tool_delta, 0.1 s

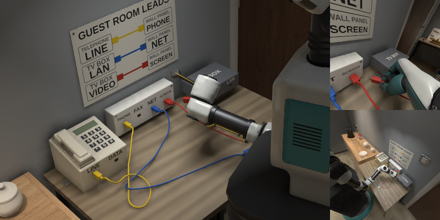R 30 998 1472, -32 89 33, 41 -19 89, 0, tips 15 37 124, 16 55 126, 7 44 66, -10 42 58, -22 41 53. Base. Camera 1070, -4 57 82, 100 7 0

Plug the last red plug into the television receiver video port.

R506503485500500500501t500505499i500495499m500500499r500500499l501500500
